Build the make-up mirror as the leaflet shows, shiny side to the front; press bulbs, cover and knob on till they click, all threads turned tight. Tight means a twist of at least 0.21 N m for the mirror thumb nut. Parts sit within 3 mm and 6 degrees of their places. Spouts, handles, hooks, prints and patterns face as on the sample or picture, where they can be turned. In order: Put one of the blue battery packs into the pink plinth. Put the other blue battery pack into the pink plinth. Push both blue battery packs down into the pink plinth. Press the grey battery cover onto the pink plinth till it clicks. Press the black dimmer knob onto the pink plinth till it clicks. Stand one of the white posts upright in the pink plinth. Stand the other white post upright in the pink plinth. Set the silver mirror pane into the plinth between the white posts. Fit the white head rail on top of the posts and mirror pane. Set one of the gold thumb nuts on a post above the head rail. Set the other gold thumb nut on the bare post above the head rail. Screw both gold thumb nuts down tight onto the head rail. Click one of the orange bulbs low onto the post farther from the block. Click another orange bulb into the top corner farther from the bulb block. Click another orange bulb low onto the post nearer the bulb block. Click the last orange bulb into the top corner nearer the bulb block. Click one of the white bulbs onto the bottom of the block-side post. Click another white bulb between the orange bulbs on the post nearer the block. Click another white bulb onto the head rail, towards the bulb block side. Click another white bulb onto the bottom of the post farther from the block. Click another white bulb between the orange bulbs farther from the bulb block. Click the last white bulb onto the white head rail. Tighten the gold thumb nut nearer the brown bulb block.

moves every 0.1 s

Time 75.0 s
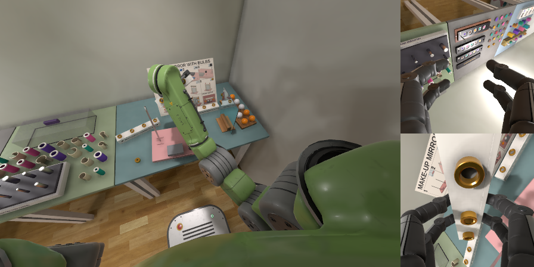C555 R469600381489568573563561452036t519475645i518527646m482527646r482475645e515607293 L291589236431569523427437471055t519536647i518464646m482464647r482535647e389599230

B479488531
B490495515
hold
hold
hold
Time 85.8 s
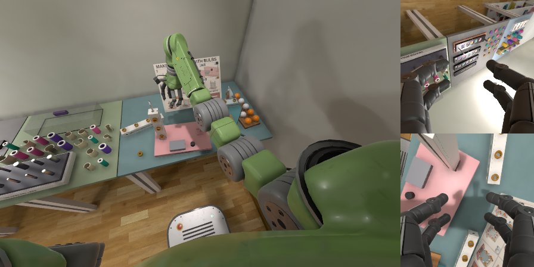C555 R463620385476596488441496581056t518464647i518536646m482536647r482464647e511584327 L292588235431569523427438471055t519536647i518464646m482464647r482535647e391597225

hold
hold
hold
hold
hold
R501500498
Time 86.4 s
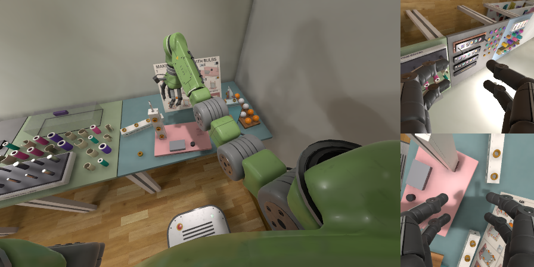C555 R463620386476597488443496582056t518464647i518536646m482536647r482464647e511584327 L292588235431569523427437471055t519536647i518464646m482464647r482535647e391597225

hold
hold
hold
B503501495
B513505482
R501500501 B526510464
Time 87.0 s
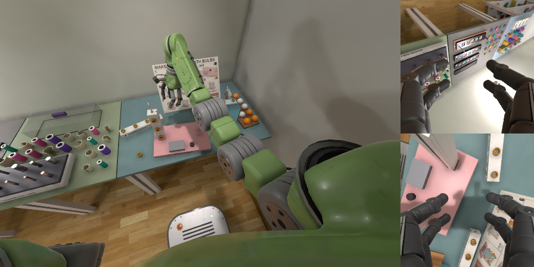C555 R463620386476597489443496582056t518464647i518536646m482536647r482464647e511584329 L291588236431569523427438471055t519536647i518464646m482464647r482535647e390597228

R500502504499500500500 B537513450
B541514445
B538513449
R502500500 B528510461
B515505480
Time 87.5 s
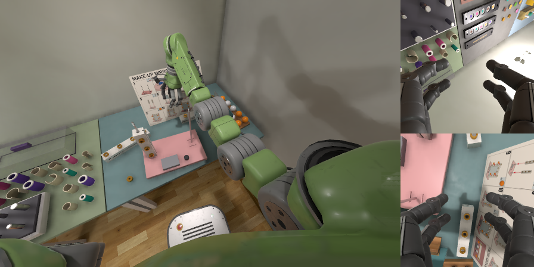C555 R464621385477596487443497582056t518464647i518536646m482536647r482464647e513584325 L292589235432570522427438472055t519536647i518464646m482464647r482535647e393597222

B508504488
B513509479
B525516461
B536521449
B540523446
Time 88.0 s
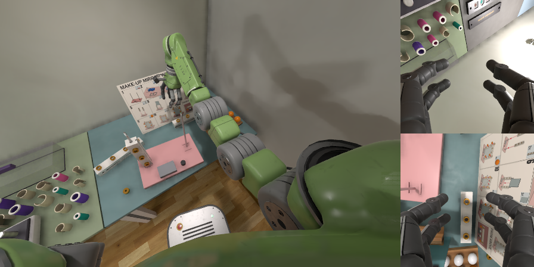C554 R462619387476596489443495582056t518464647i518536646m482536647r482464647e509584331 L291587236431569524428437471055t519536647i518464646m482464647r482535647e389598229

B535521452
B524515466
B510506485
hold
hold
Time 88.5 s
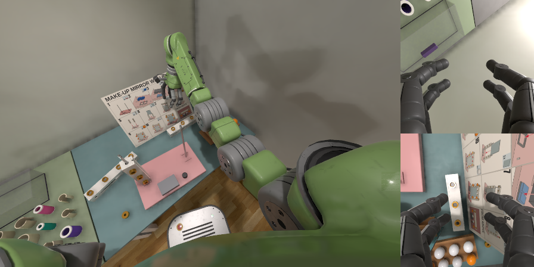C555 R464620385476596488443496582056t518464647i518536646m482536647r482464647e512584326 L293588234431569522428437471055t519536647i518464646m482464647r482535647e392597223

hold
hold
hold
hold
hold
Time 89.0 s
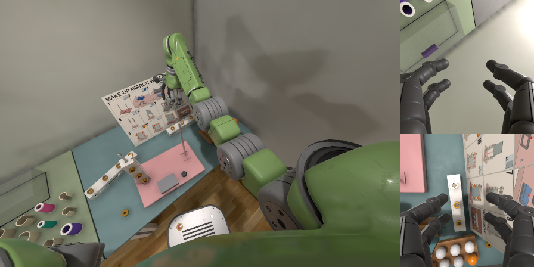C555 R463621386477596488443497582056t518464647i518536646m482536647r482464647e511584327 L291589236432569523427438472055t519536647i518464646m482464647r482535647e391597225

hold
hold
R503505498501499498500
R505513499502499496500
R508523498504498494500
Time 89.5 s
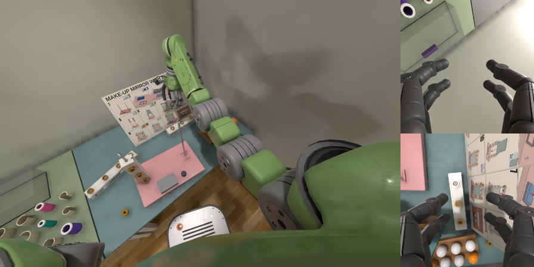C555 R464623386479597489442497581056t518464647i518536646m482536647r482464647e510586327 L291588235431569523427437471055t519536647i518464646m482464647r482535647e391597225

R512531497505497493500
R516540494505497492500
R518544493505498491500
R516542494505498492500
R513536496504497493500
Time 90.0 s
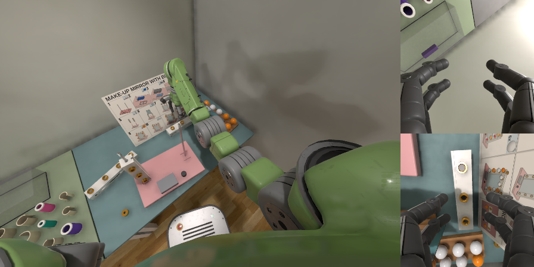C555 R471644384494600497438498578056t518464647i518536646m482536647r482464647e511601320 L292588235431569523427437471055t519536647i518464646m482464647r482535647e391597225

R508526498503498495500
R504516498502499496500
R502507498
R502503499
hold
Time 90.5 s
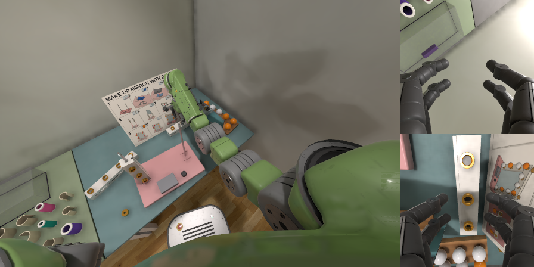C555 R473652383500600500436500577056t518464647i518536646m482536647r482464647e511606318 L292588235431569523427438471055t519536647i518464646m482464647r482535647e391597225

hold
hold
hold
R501503499
R501507500
R501513500
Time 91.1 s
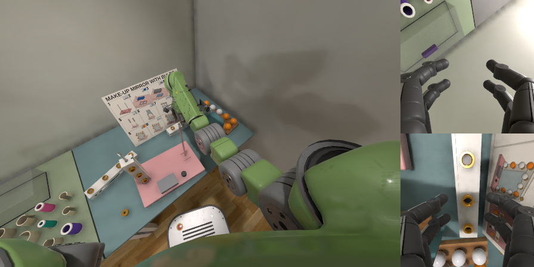C555 R473654384500600500436500577056t518464647i518536646m482536647r482464647e511607318 L292588235431569523427437471055t519536647i518464646m482464647r482535647e391597225

R501516500
R501519499
R501518499
R501514499
R501508499t500503500i500498501m500496500r500503500
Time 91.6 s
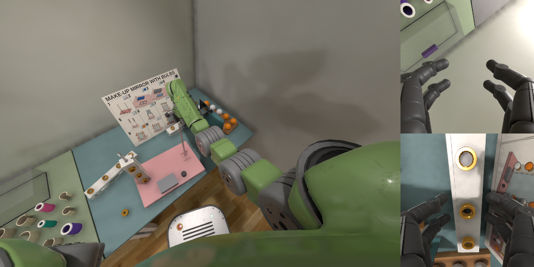C555 R473664384500600500436500577056t518464647i518536646m482536647r482464647e512610317 L292588235431569523427437471055t519536647i518464646m482464647r482535647e391597225

R501504499t500508500i500492501m500491500r500508500
Rt500512500i500488500m500488499r500512500
R501500500t500505500i500489500m500494499
Rt500502500i500494500m500499500r500506500
R502500499t500510497i500486496m500485496r500514496
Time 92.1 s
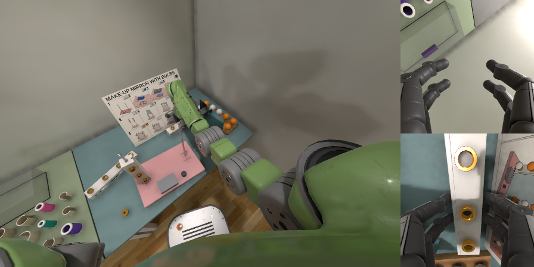C555 R473665384500600500436500577041t518471647i518529647m482529647r482472647e512610317 L292588235431569523427437471055t519536647i518464646m482464647r482535647e391597225

Rt500530488i500461482m500459481r500539482
Rt500544475i500443461m500442460r500556461
Rt500545473i500442458m500441456r500557458
Rt500543475i500444460m500443459r500555461
Rt500541477i500444462m500443461r500554463
Rr500553464
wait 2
R501498500
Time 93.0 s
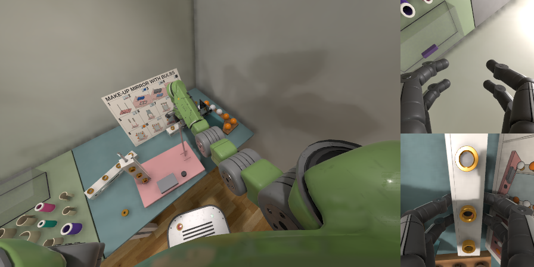C555 R473665384500600500436500577036t518475646i518527646m482527646r482475646e512611317 L292588235431569523427437471055t519536647i518464646m482464647r482535647e391597225

hold
hold
hold
R501494499
R501489499
R501479501500501501500
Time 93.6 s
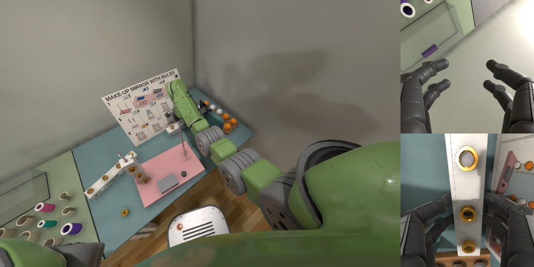C555 R473663384500600500436500577036t518475646i518527646m482527646r482475646e512610317 L292588235431569523427437471055t519536647i518464646m482464647r482535647e391597225

R501470504501501501500
R500461511503501503500
R501460516504502505500
R502468515504502505500
R502479511504502504500
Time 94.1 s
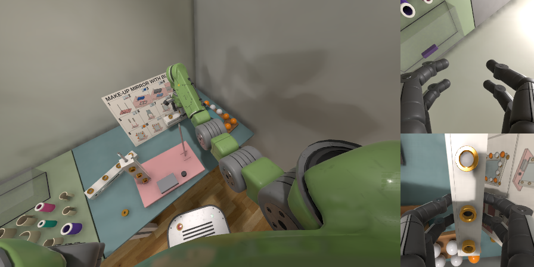C555 R473645390494600506439492579036t518475646i518527646m482527646r482475646e512603321 L292588235431569523427437471055t519536647i518464646m482464647r482535647e391597225

R501490505
hold
hold
hold
hold
R502497499 L502497499
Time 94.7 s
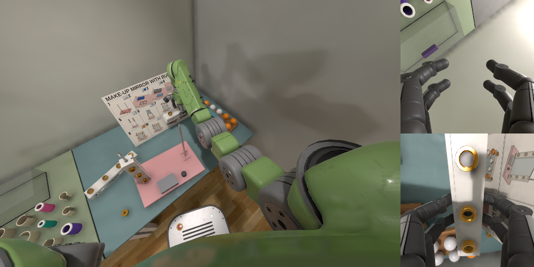C555 R473643392492599507440489579036t518475646i518527646m482527646r482475646e512602321 L292588235431569523427437471055t519536647i518464646m482464647r482535647e391597225

R502493499e500493500 L502494499e499495501
R501488499e500487500 L501488499e500489501
R501482499e500482500 L501483499e500483501
R502478498e500479500 L502478499e499479501
R502473499e500475501 L502473499e498476501
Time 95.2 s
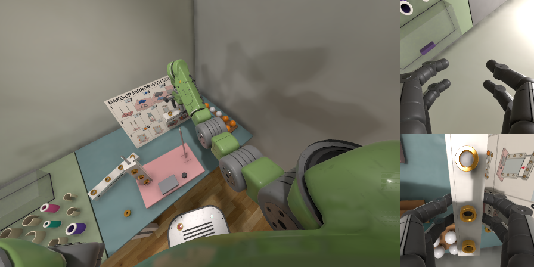C555 R473643392492599508440489579036t518475646i518527646m482527646r482475646e513602321 L292588235431569523427438471055t519536647i518464646m482464647r482535647e391597225

R501470499e499473501 L502469499e497472501
R501473499e499474501 L501473499e499475501
R501475499e500476501 L501476499e499477501
R501478499e500478500 L501479499e500479501
R501478499e500478500 L502479499e500479501
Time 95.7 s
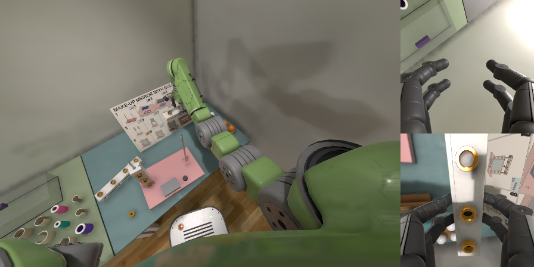C555 R473641392492599508440489579036t518475646i518527646m482527646r482475646e512602321 L291587235431569523427437471055t519536647i518464646m482464647r482535647e390596225

R502478499e500477500 L502478499e500479501
R502475499e500476500 L502475499e499477501
R502476498e500476500 L502476499e499477501
R501477499e500477500 L502477499e500478501
R501478499e499478501 L501479499e500479501
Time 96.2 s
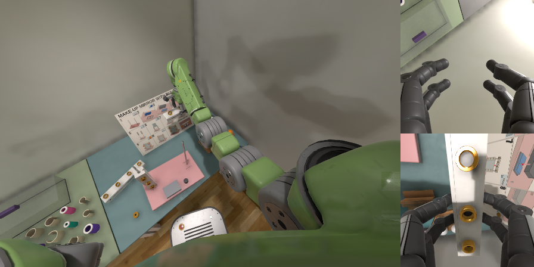C555 R473641392492599508440489579036t518475646i518527646m482527646r482474646e512600321 L292587235431569523427437471055t519536647i518464646m482464647r482535647e390595225

R501479499e500479501 L501480499e499480501
R501478499e500479500 L502478499e499480501
R502479499e500479500 L502478499e499480501
R502479498e500480500 L502479499e499480501
R502479498e500480500 L502480499e499481501
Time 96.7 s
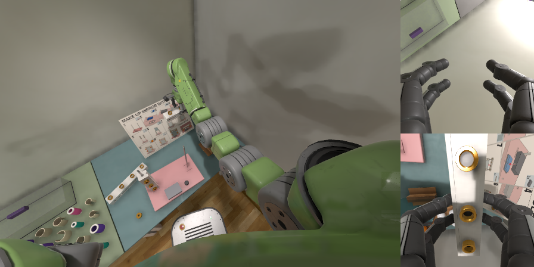C555 R473641392492599508440489579036t518475646i518527646m482527646r482475646e513601321 L292586235431569523427437471055t519536647i518464646m482464647r482535647e390596225

R501481499e500480500 L502482499e500482501
R502487499e500483500 L501486499e501485501
R502492499e500489500 L501492499e501491501
R502497499
hold
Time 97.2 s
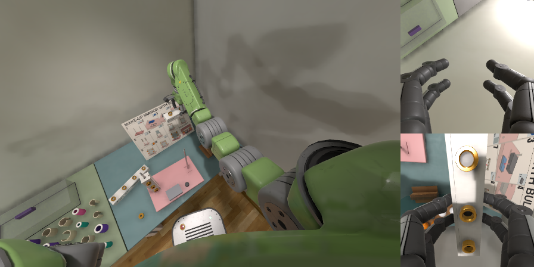C555 R473643392492599507440489579036t518475646i518527646m482527646r482475646e513602321 L291588235431569523427438471055t519536647i518464646m482464647r482535647e391597225

R501498499
hold
hold
B498497501
B491487504
B482474509
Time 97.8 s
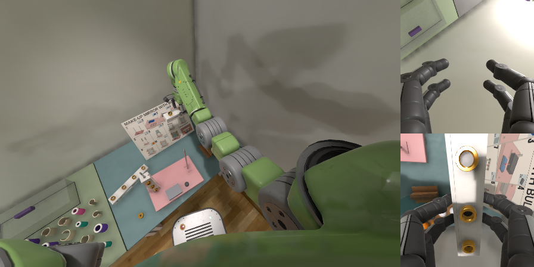C555 R474643391493599507440490579036t518475646i518527646m482527646r482475646e515602320 L292589235432569523427438471055t519536647i518464646m482464647r482535647e393597224

B474463513
B470458515
B470458514
B474464512
R496500501500500500500 B482475508
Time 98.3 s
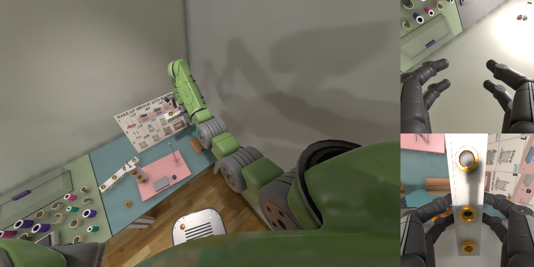C555 R472642392491599508440488579036t518475646i518527646m482527646r482474646e510602323 L291586235431568523428437471055t519536647i518464646m482464647r482535647e388597226

B492489504
L489507505
hold
hold
hold
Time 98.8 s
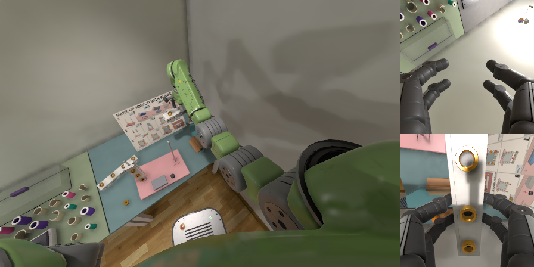C555 R474643391493599507440490579036t518475646i518527646m482527646r482475646e515602320 L292589236432570523427438472055t519536647i518464646m482464647r482535647e393597224

hold
hold
hold
hold
hold
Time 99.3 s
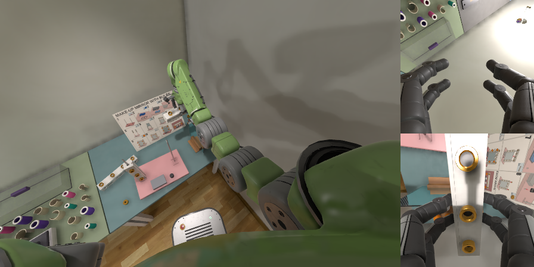C555 R472642392492599508440489579036t518475646i518527646m482527646r482475646e511602321 L291587235431569523428437471055t519536647i518464646m482464647r482535647e390597225

R498498497502496499500t501540478i500444461m500444461r500553465 L498501500
R500494492505490498500
R500491485508482496500
R499488480512475493500
R497486476514469490500
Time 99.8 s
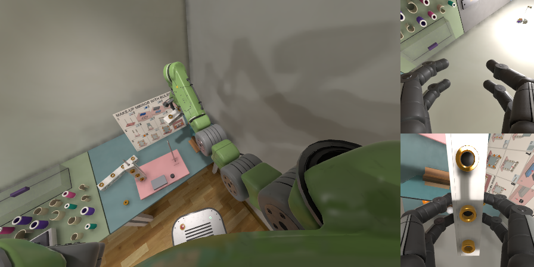C555 R472640388494599515425486565036t519475646i518527646m482527646r482474646e512607314 L292588235431569523427437471055t519536647i518464646m482464647r482535647e391597224

R494486474515465487500
R493487475516463484500
R494488475516463482500
R495488476515464481500
R496488477514465480500 L503498499
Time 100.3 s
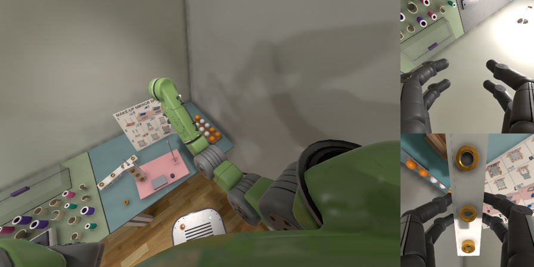C555 R469633375502589545400504495036t519475646i518527646m482527646r482474646e512616297 L292588235432569523427438471055t519536647i518464646m482464647r482535647e391597225

R497489478514465479500
R497491478515466478500
R497492479515467477500
R497492480515468476500
R497492481515469474500
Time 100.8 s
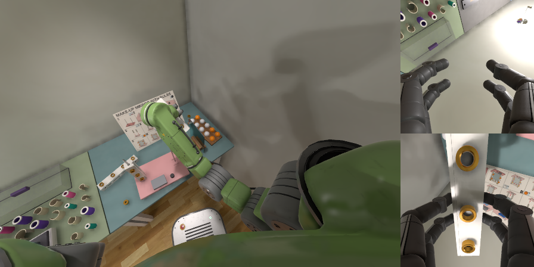C555 R466627365500573568432550446036t519475646i518527646m482527646r482474646e517624281 L292588235431569523427437471055t519536647i518464646m482464647r482535647e391597225

R497492481516470473500
R498492482516471473500
R499492482516472472500
R499492482517474471500
R498492483518475471500
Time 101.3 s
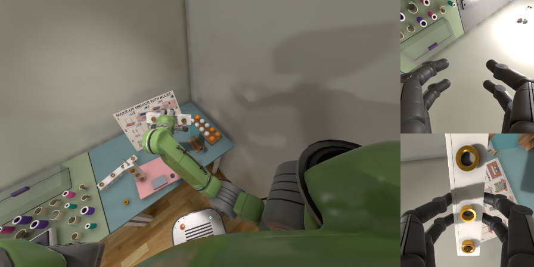C555 R464623356491552585500586448036t519475646i518527646m482527646r482474646e527630268 L292588236431569523427437471055t519536647i518464646m482464647r482535647e391597226

R498492484519476470500
R498492484520477470500
R499491484521478469500
R499491484521480469500e527500485 Le499501500
R499491485522481468500
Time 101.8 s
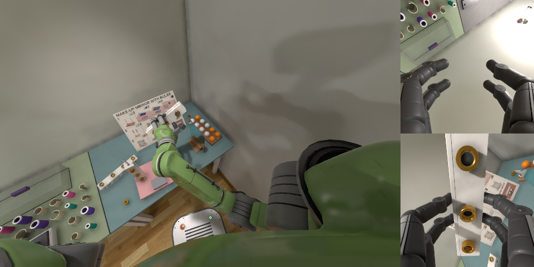C555 R462618348476528593564577494036t519475646i518527646m482527646r482474646e540634260 L292588236431569523427438471055t519536647i518464646m482464647r482535647e391598226

R499493485523482468500
R499494486524484468500
R500495488525485470500
R500499490523486473500
R501503493520489478500
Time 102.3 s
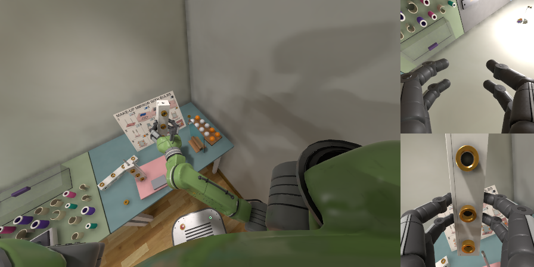C555 R460616341458507590589522540036t519475646i518527646m482527646r482474646e554634253 L291589236431569523427438471055t519536647i518464646m482464647r482535647e391598226

R501503496515492485500
R501503498509495490500
R501502499505498495500
hold
hold
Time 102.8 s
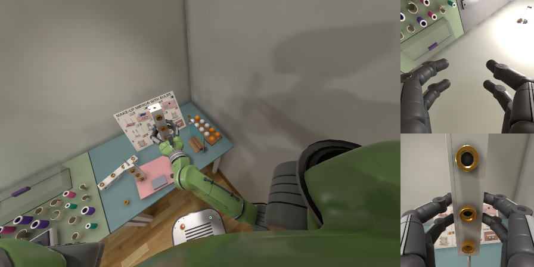C555 R459617340451500587587499549036t519475646i518527646m482527646r482474646e558634251 L291589236431569523427437471055t519536647i518464646m482464647r482535647e390598226

hold
hold
hold
Rt499540478i501444460m501444461r501554464
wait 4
R503500499
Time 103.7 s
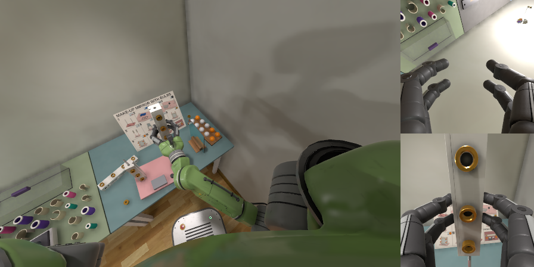C555 R460617340451500587587500549036t518475646i518527646m482527646r482474646e558634251 L291589236431569523427437471055t519536647i518464646m482464647r482535647e391598226

hold
hold
hold
R501504499
R501509498500501500500
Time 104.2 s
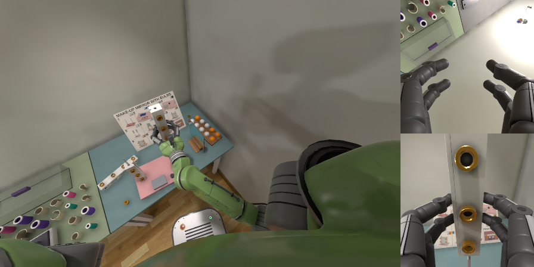C555 R460618340451500587587500549036t518475646i518527646m482527646r482474646e558634251 L291589236431569523427437471055t519536647i518464646m482464647r482535647e390598226

R501512498
R501511499
R501509499
R502508499
hold
